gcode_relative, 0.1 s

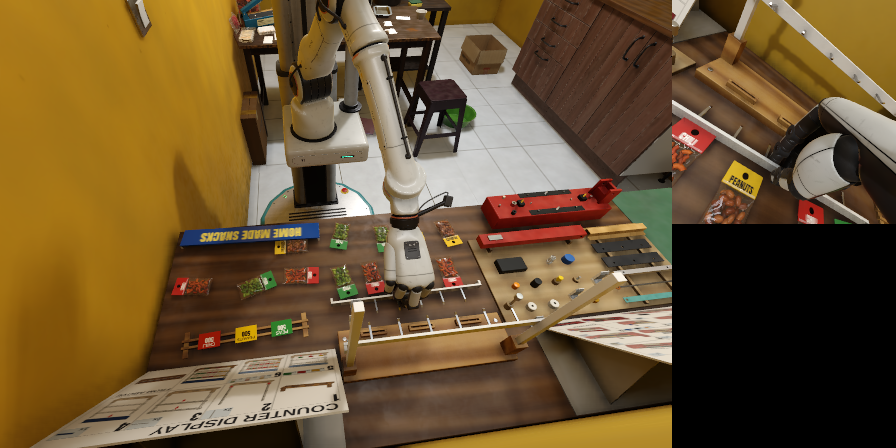R 711 181 23, 7 -1 -100, 100 -2 7, 0, tips 21 56 177, 35 76 179, 8 77 178, -14 57 88, -30 57 79. Base. Camera 1013 -53 743, -60 9 -79, 14 99 1

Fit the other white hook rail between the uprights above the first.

G91 G1 X-0.1 Y0.0 Z3.1
M100 (ring) -0.1 1.0 -1.5
M100 (little) -0.7 0.8 -1.4
